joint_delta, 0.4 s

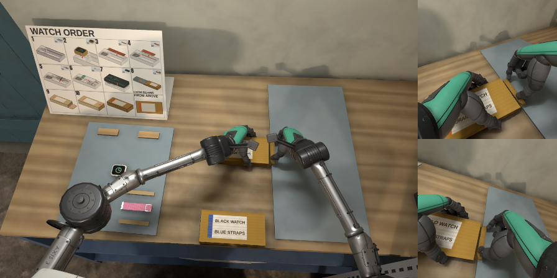R joints 75 67 -62 93 71 -57 46, 622 -323 37, 2 32 -95, 97 -23 -6, 29, tips 13 17 124, 14 79 125, 6 44 72, -10 41 64, -22 39 58. L joints 96 -9 -94 53 63 -44 78, 622 -246 29, -5 -48 -88, -99 10 1, 85, tips 14 8 124, 21 -92 126, 4 -92 126, -12 -91 122, -28 -96 107. Torso joints 172. Base. Camera 186 -154 907, 47 4 -88, 6 -100 -2

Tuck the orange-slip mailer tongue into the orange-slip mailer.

R521499472518446467616502t502498500i500500500m500500500r500500499l500500500 L499496501494502502498485t502461501i500518500m501511499r501506500l500502501 T499 B500500500
